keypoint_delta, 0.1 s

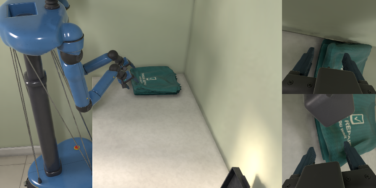R -14 1176 1759, 52 76 40, 79 -60 11, 72. L -41 1174 1943, 52 76 40, 79 -60 11, 72. Base. Camera 2049, 2 58 81, 100 -4 0

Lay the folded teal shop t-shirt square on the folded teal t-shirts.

R492493498501501501500501501 L492493498 B500500500
